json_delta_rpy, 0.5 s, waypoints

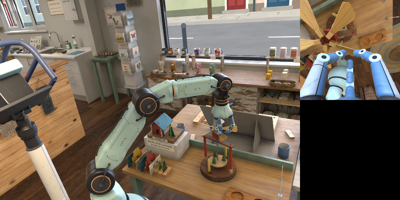R -400 -473 305, 0 0 -100, -62 78 0, 21, tips 0 -19 147, 16 9 147, -16 9 147. Base. Camera -743 513 987, 55 -72 -42, -83 -54 -14

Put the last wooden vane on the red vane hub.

{"arm": {"position": {"x": 39.9, "y": 47.4, "z": 42.2}, "rotation": {"roll": -6.5, "pitch": 5.4, "yaw": -0.3}, "grip": 0.35, "thumb": {"thumb_x": 0.0, "thumb_y": -13.9, "thumb_z": 0.0}, "index": {"index_x": 12.3, "index_y": 7.5, "index_z": 0.0}, "middle": {"middle_x": -12.3, "middle_y": 7.6, "middle_z": 0.0}}, "base": {"forward": 0.1, "left": 0.0, "turn_left": 0.0}}
